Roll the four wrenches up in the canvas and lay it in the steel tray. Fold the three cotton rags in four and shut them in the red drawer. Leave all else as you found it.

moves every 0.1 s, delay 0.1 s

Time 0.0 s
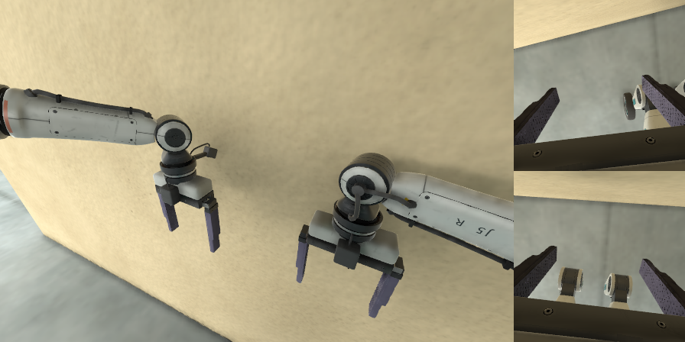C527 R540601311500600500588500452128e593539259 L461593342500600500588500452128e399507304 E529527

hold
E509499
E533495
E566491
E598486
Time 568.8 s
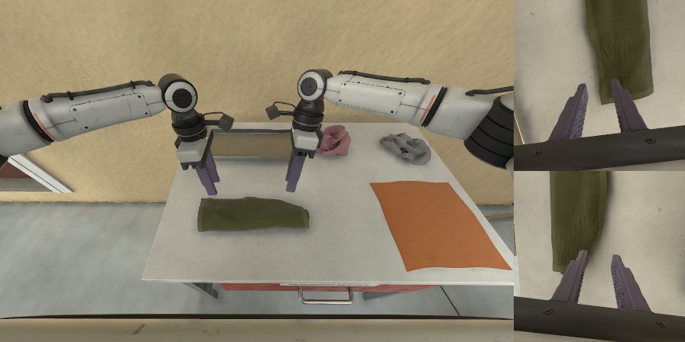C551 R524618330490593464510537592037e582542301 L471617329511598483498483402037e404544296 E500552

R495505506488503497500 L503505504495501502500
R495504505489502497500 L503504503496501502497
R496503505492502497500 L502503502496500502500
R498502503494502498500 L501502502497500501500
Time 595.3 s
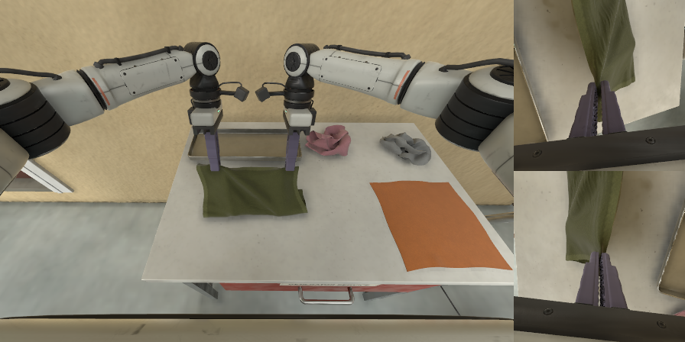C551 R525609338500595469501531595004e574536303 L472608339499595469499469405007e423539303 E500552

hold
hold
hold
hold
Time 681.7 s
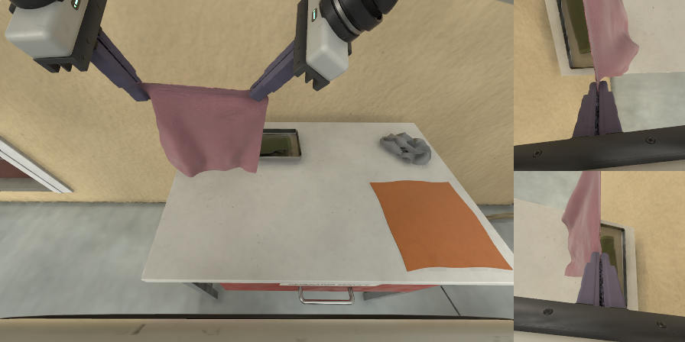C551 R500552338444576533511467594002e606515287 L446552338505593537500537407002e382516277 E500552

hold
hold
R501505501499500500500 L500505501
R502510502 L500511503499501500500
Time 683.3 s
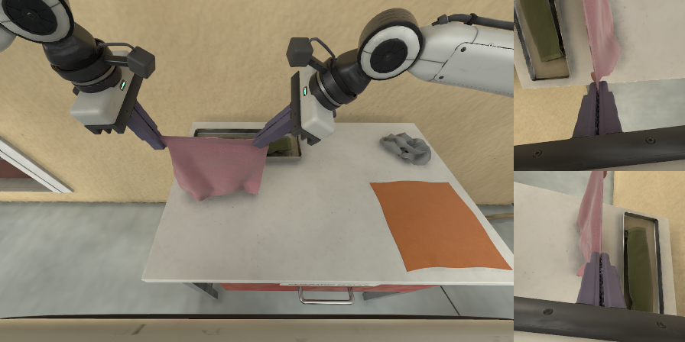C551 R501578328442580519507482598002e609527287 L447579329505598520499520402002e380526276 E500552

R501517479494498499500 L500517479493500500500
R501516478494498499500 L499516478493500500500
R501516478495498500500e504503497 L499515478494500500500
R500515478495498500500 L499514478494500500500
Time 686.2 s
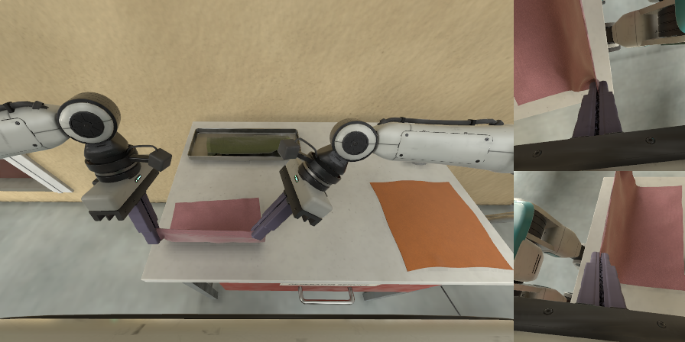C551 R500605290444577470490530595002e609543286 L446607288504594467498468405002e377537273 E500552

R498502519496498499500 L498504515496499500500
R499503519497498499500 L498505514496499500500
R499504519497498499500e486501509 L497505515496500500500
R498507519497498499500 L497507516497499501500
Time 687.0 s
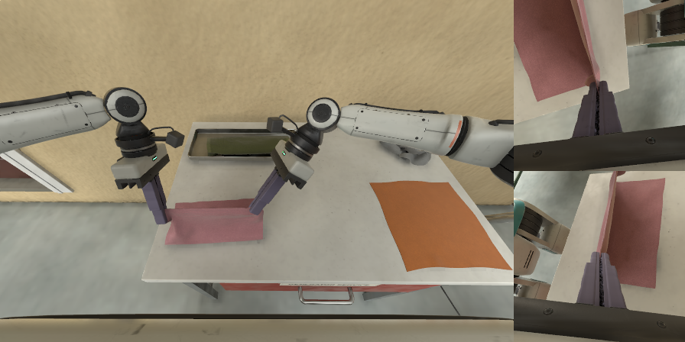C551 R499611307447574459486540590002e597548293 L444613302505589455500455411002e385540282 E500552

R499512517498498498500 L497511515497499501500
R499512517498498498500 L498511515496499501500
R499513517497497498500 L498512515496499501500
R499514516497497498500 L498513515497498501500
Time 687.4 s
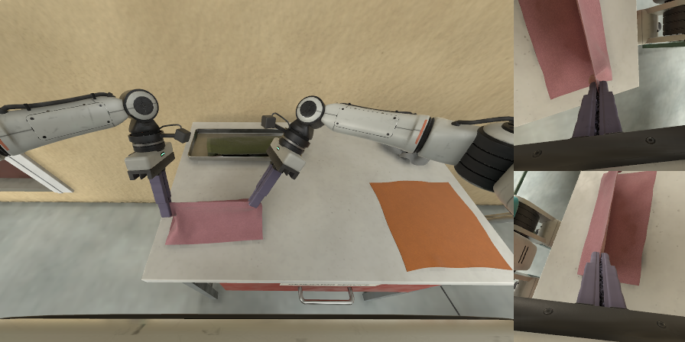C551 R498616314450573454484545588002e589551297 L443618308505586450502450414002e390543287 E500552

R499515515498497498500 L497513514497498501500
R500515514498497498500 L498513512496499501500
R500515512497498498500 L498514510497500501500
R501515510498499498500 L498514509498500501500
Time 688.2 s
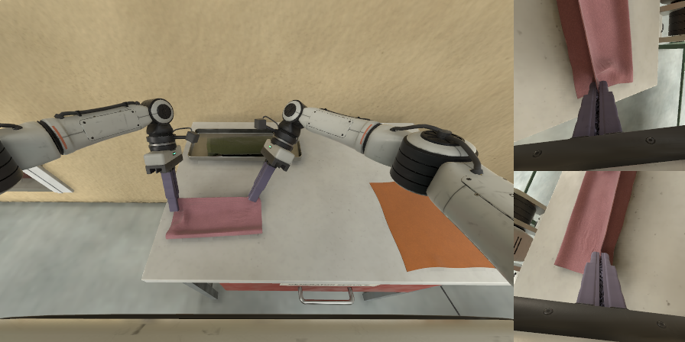C551 R497627324455571445480552583002e567558300 L442628317505582443504443418002e403550293 E500552

hold
L500499500500500500500
R501500500500500500513 L499499500500500499513
R502500500
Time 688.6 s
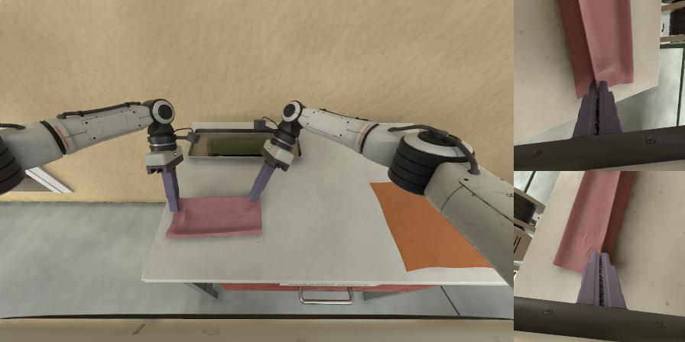C551 R497627324455571446480552583002e567558300 L442628317504582443504443418002e403550294 E500552

R503499502500500499521 L499499502500500500521
R505494509502500498500 L500495510502500500500
R508490515504500497500e497486505 L500492517504500500503e504491506
R508488513506499496500 L499489517506500500500
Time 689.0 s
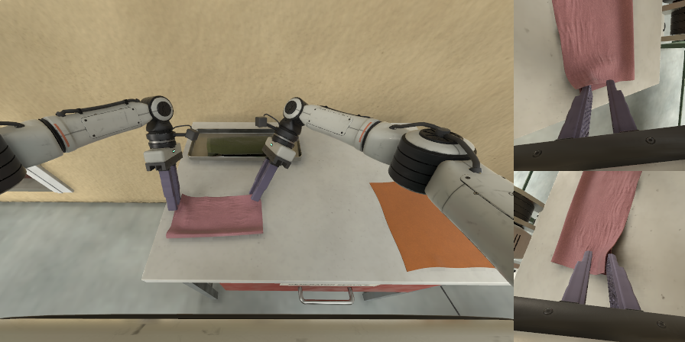C551 R500625327457573447482550585023e566555301 L442627321505583445504445417026e404549295 E500552

R506487507508498497503 L499488515507501500500
R505486503509497497500 L498487512508501499500
R504485503510497498500 L499487511508501499504
R503487503510497498500 L498487510508501499500
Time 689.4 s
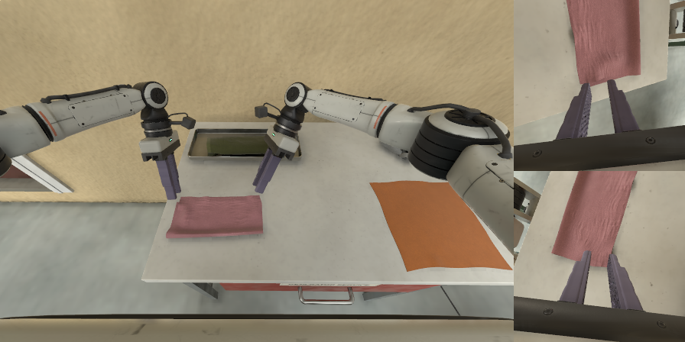C551 R502619329462582456480539590026e573548302 L441621326505589455503455411030e401544294 E500552

R503489502509497498500 L499487509507501499500
R502491501508496498500 L499488508507501499500
R501493501507494498503 L499488508508500499500
R501494500507493499500 L498488508508500498500
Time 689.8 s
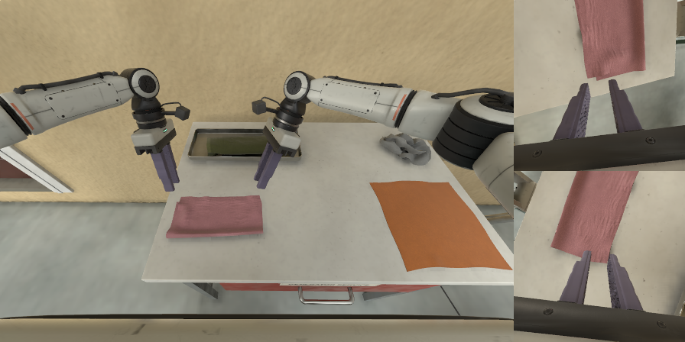C551 R503615330468588465476528593026e577543302 L440616330506594465501465406030e396541291 E500552

R500495498507493500500 L499488508507500497503
R500495498507493500500 L499488507507500498500
R500495497506493499500 L498488507507500498500
R500496496506493499500 L498488507507500497500
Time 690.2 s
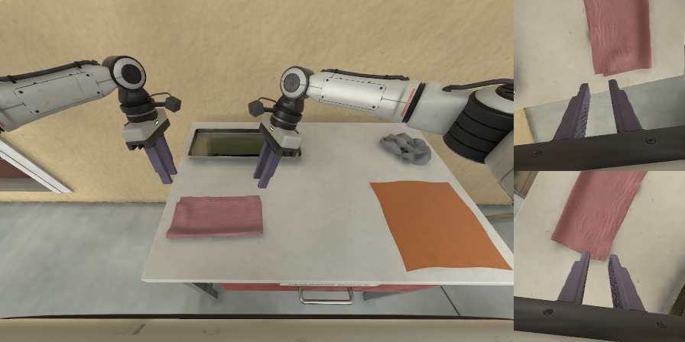C551 R503613329471591471467519592029e579541302 L440611333508596475500475403030e393539289 E500552

R500496495507493500500e505490500 L498489507507500497500
R500496493507492500500 L499489507507500498500e490492491
R500497492506492499500 L499489507507500498500
R500498492506493499500 L498489507507500497500
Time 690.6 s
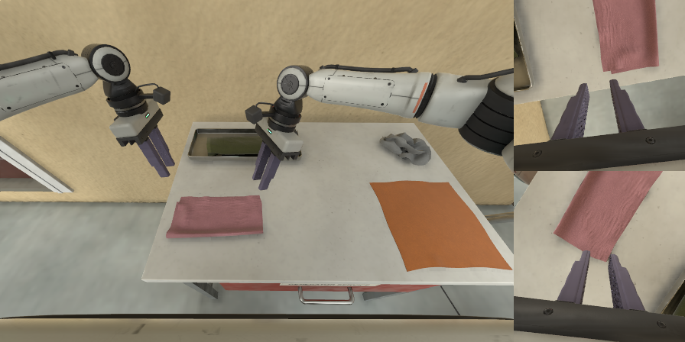C551 R503612326476594478455509589029e582536301 L439606337513598487499487401033e387536285 E500552

R500499492506493500500 L498490505507500497500
R499498492506493500500 L498489505507500498500
R499498491506494499500 L499490504506500498500
R500499493505495499500 L499493503505500498500
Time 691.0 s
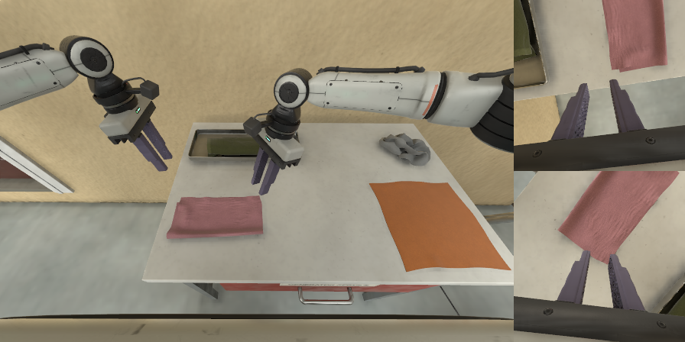C551 R503611323478596484446502584029e584534301 L438601339516599497499497400033e383535280 E500552

R500500495503496500500 L499495502503500499500
hold
hold
L500500500500500500500
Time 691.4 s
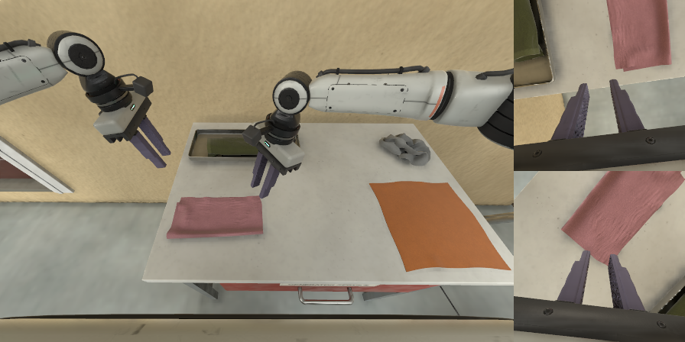C551 R503611321479597486443499582029e584533300 L438600339517599500499500400033e382534279 E500552

hold
R500500500500500500503 L501500500e500505500
R504498500501501499500 L504500498501503500500e501504502
R509494500502503498500 L509500496501507501500
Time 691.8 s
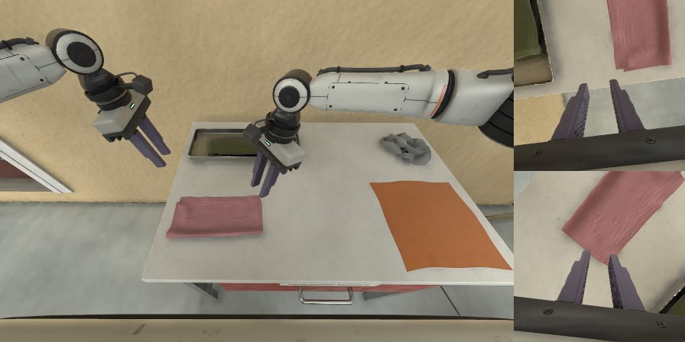C551 R503610321479597486444499583029e585532300 L439599339517599500499500400033e382534279 E500552

R515490501503504497500 L515500495501511502500
R520490502504505496500 L519501493501514503500
R523489503504506495500 L521502492502515503500
R526488503504507494504 L522502492502516502500
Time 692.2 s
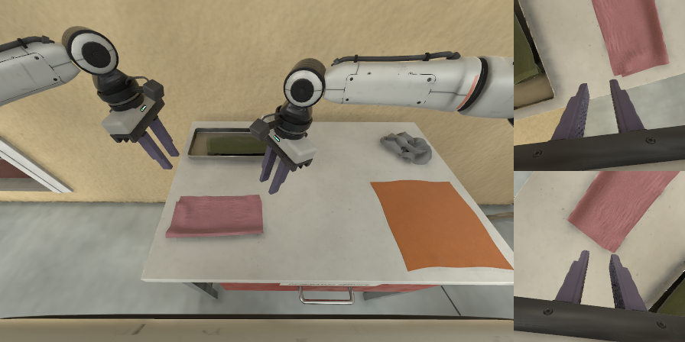C551 R511605322484599494450497587032e591527298 L447599336513599499478502402033e385534283 E500552

R527488504505507494500 L523502491502517502500
R528488505505506495500e514484491 L524502492502517503497
R529489505504506495500 L524503492502517503500
R530489505505507494504 L524503491502517503500
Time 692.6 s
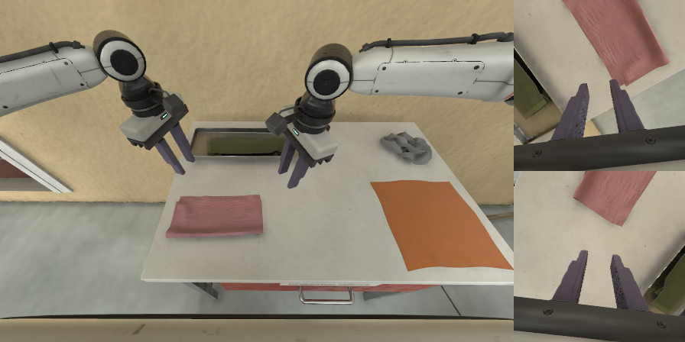C551 R524600324492600502459495591036e598521294 L457600333509600499453504412030e391534288 E500552

R531490506505507494500 L523503491502517503500
R531490506504507495500 L523503491502517503500
R532491507505508496500 L525504490501517502500e518498513
R533490508506508497503 L526504489500517502500e521497513
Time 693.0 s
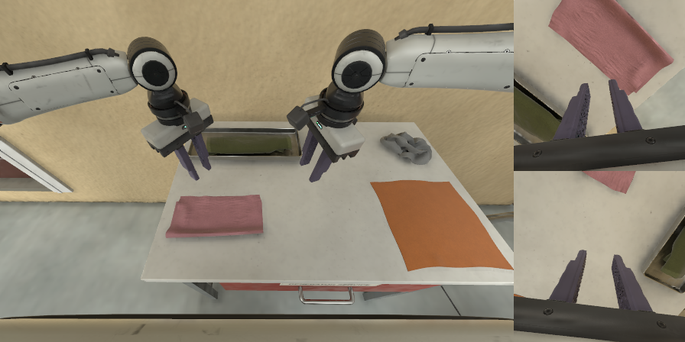C551 R538595326500599511469490595040e605518288 L467602328504600500432503427030e398534293 E500552

R534490510506509499500 L527505488500517502500e522499513
R535491511506509499500 L528507487500517502500
R536491512506509499500 L529507487500517502500
R537490514506510499504e518497481 L529508487499517503500
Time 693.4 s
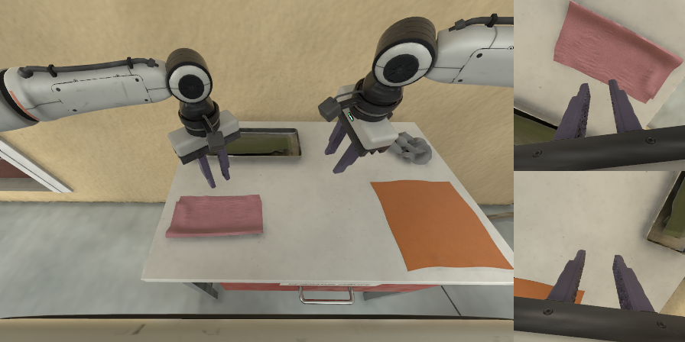C551 R553591331503598520482481597043e615518280 L480604323501600499415500447030e408534298 E500552

R538491514506510498500 L528509488499517503500
R539492515506509498500 L527509488500517502500
R540493515506509499500 L525510489500517502500
R540494515506509499503 L522510491500517502500
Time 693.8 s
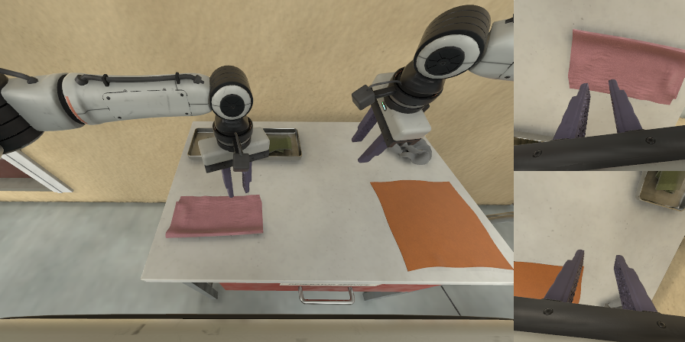C551 R570587337508596528496473596047e622518271 L492608317496600499404496471030e421536303 E500552

R540496515506509499500 L519511493500517502500
R540497515506510498500 L515511495500516502500
R541498514507510499500e510503484 L511511497500511501500
R541499513507510499500 L509511498500505501500
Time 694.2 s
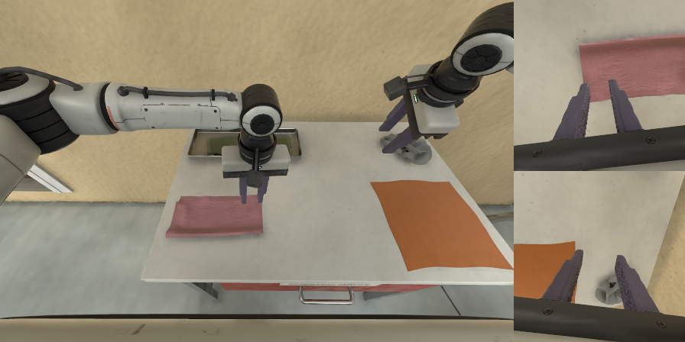C551 R587586344514593535509464593050e627521264 L498613315493600500401493493030e429538304 E500552

R542499514507510499500 L508513498500502501500
R542500514506510500500 L507514499500501501500
R540500513506509500500 L506514499500501501500
R537500512505509499500 L504512499
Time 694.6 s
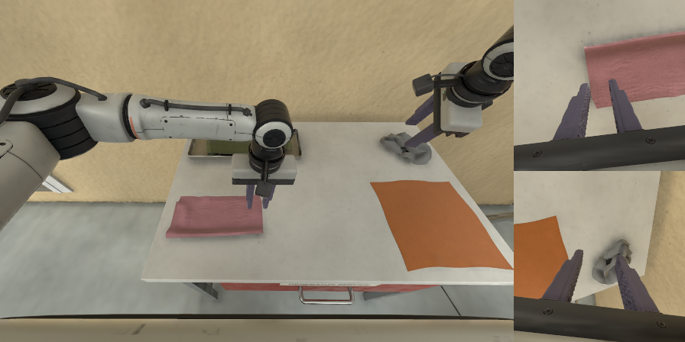C551 R606586349520589541522455587050e631524258 L501619314491600500401491496030e434541305 E500552

R530500510504507499500 L502510500500500501500
R521500507504505500500 L500508501
R512500504 L500504500
hold
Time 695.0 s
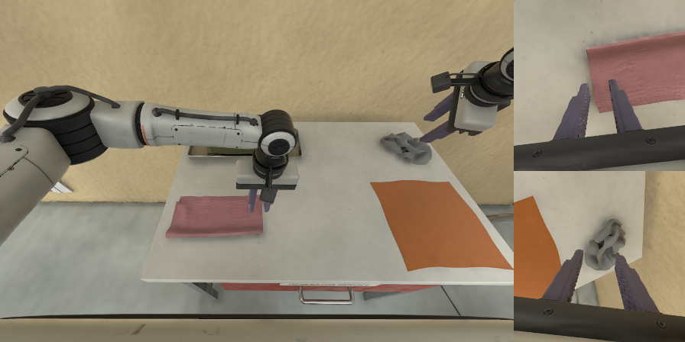C551 R615586352523587543529451582050e632525256 L502622314490599500401490496030e435543304 E500552

L500500500
hold
hold
hold
L500502500
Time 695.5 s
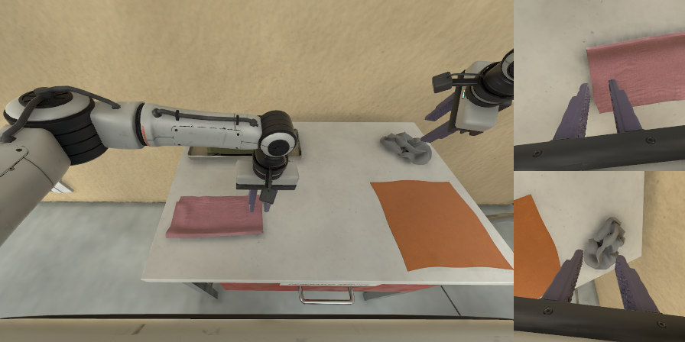C551 R615586353523587544529451582050e632525256 L502622314490599500401490496030e435543305 E500552

L501504500500501500500
L501507500e501500500
L501509500500501499503
L501510501
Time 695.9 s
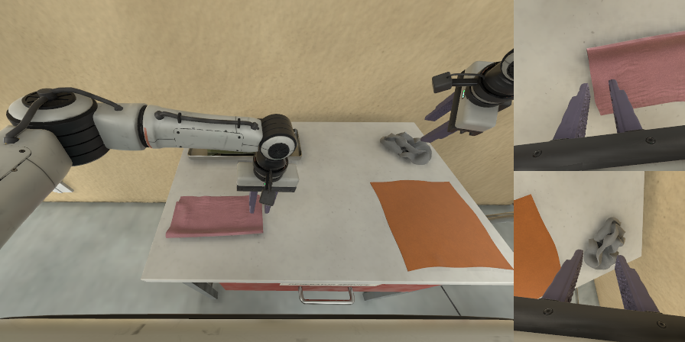C551 R615586353523587544529451582050e632525256 L502625314490600500401490497030e436544304 E500552

L500510501500501499500
L500510500
L500509500
L500507500
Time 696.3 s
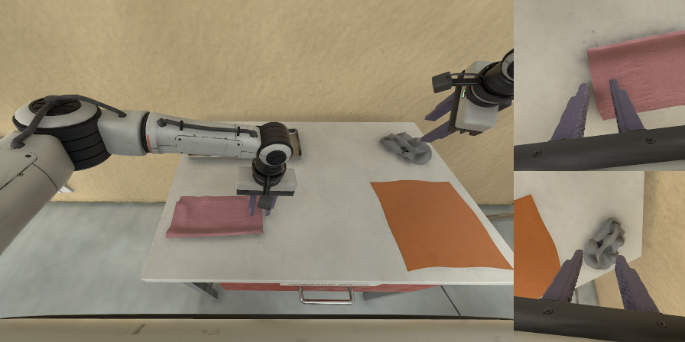C551 R615586353523587544529451582050e632525256 L502629315491600500400491498033e436546304 E500552

L500506500
hold
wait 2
L499501500500500500495
L498501500500500500491
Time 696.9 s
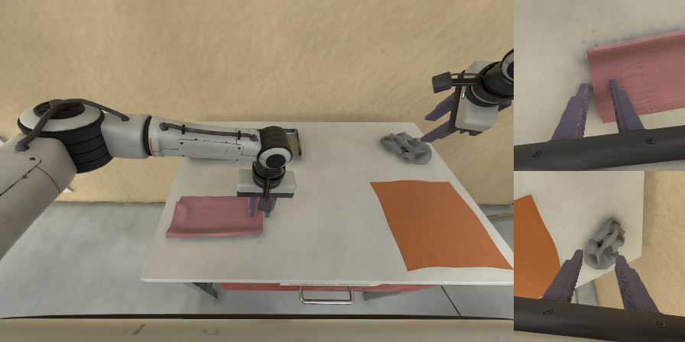C551 R615586353523587544529451582050e632525256 L502631315491600500400491498033e436547304 E500552

L497501500
L496501500500500500486
hold
L497501500500500501494
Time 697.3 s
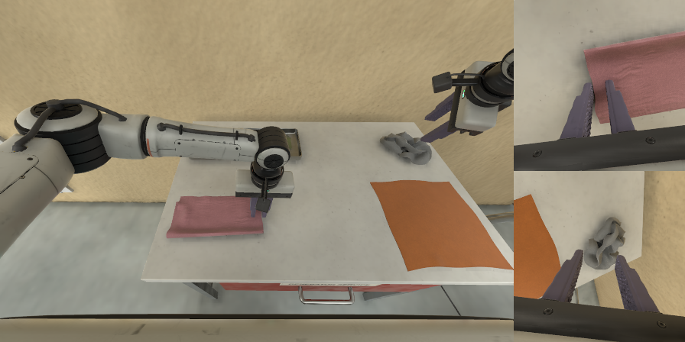C551 R615586353523587544529451582050e632525256 L501631315492600500400492498020e434547304 E500552

L497501500
L497501500500500500495
L496501500
L496501501500499500496
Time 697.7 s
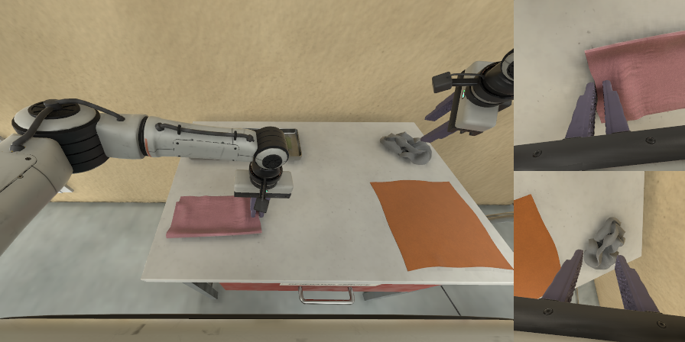C551 R615586353523587544529451582050e632525256 L501631315491600500400491498012e434547304 E500552

L497501500
L497502500
hold
hold
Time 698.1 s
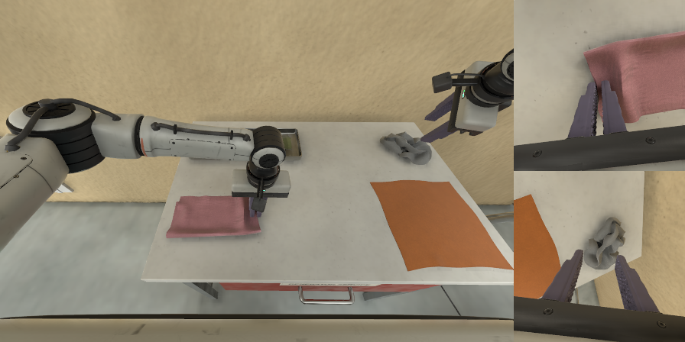C551 R615586353523587544529451582050e632525256 L499630315491600500400491497008e433547304 E500552

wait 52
L499501500
L499499500
L500496500
L501494500
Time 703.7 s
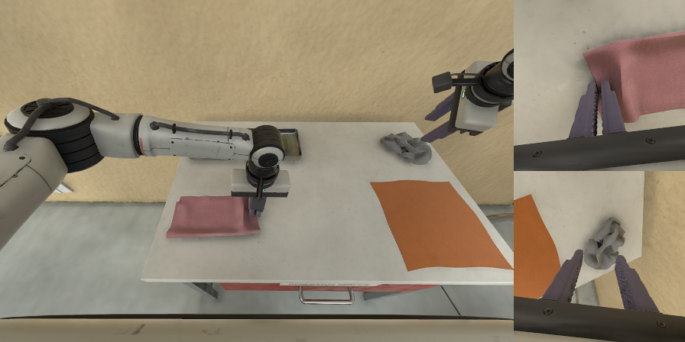C551 R615586353523587544529451582050e632525256 L499630315491600500400491497006e432546304 E500552

L501493500500500500495
L501492500
L501492500
L500493500
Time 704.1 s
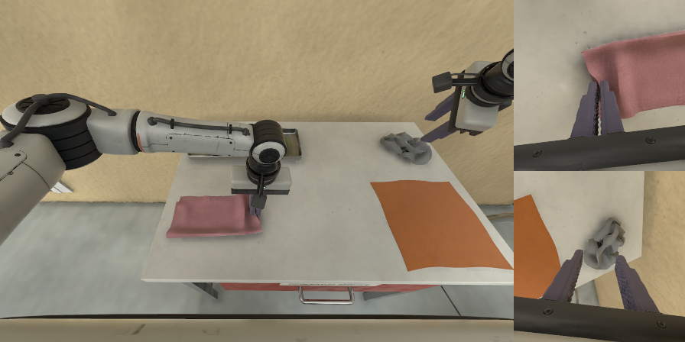C551 R615586353523587544529451582050e632525256 L500626315491600500400491497002e432545304 E500552

L500495500
L500496500
hold
hold
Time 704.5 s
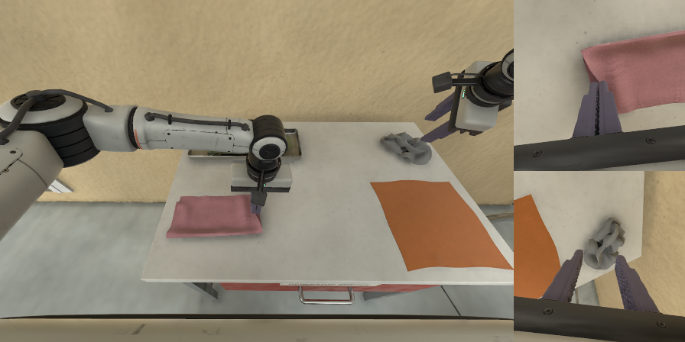C551 R615586353523587544529451582050e632525256 L500625315491600500400491497002e432544304 E500552

hold
L502502500
L504504500
L505506500500501499500
L506507500500500498510
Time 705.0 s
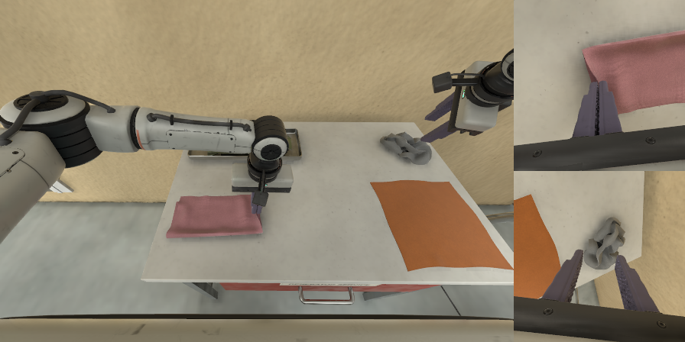C551 R615586353523587544529451582050e632525256 L500625315491600500400491497002e433544304 E500552

L504506500500500498507
L502504500500500499520
L501502500500500498500
L500501500500500498530
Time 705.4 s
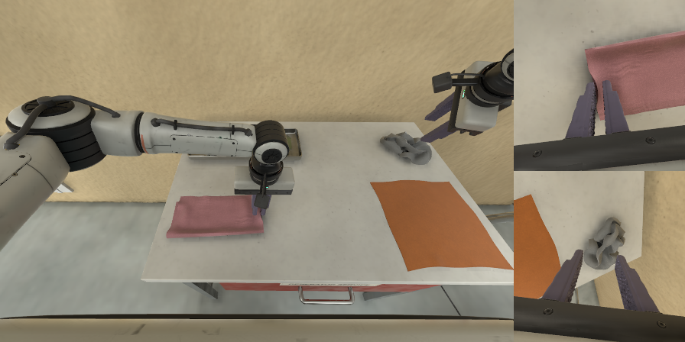C551 R615586353523587544529451582050e632525256 L502628315494600500400494497008e433546304 E500552

hold
L499500500500500499537
L498500500
hold
